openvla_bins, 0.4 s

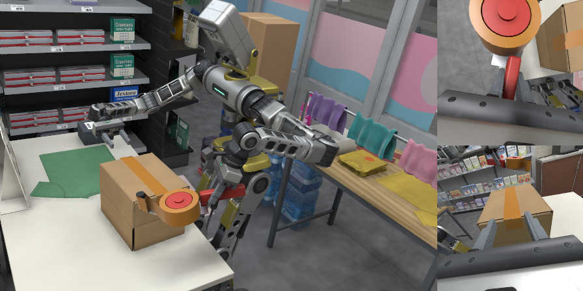R -369 -10 1486, 58 58 -57, -78 20 -59, 56. L -19 146 1134, -44 82 36, -18 -48 86, 22. Base. Camera 956, 12 -88 -46

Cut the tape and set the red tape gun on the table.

128 128 128 128 128 128 130 125 159 126 130 115 124 0 128 128 128
